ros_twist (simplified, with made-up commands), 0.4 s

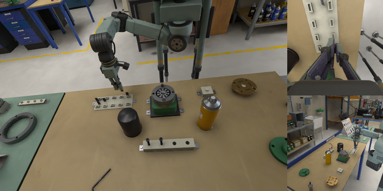R 564 -276 88, 0 0 -100, -99 -13 0, 3. Base. Camera 1030 45 600, -61 -26 -75, -22 96 -15

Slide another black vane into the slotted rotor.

twist: {linear: {x: 0.062, y: 0.222, z: 0.125}, angular: {x: -0.01, y: 0.01, z: 0.79}}
gripper: {position: 0.000}
cmd_vel: {linear: {x: 0.000, y: 0.000}, angular: {z: 0.000}}
